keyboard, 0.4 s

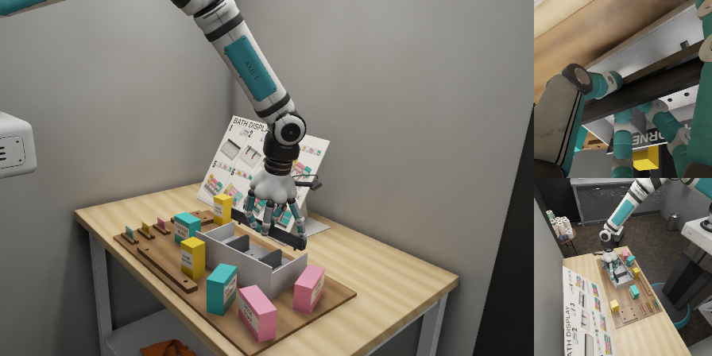R 15 417 889, -13 98 14, -65 2 -76, 13, tips 0 -14 146, 89 -29 145, 9 12 146, -9 11 146, -89 -29 145. Base. Camera 518, 1 32 95, 100 -4 0

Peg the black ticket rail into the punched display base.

> a1 f17 w1 l1 x13 ring -1 0 1
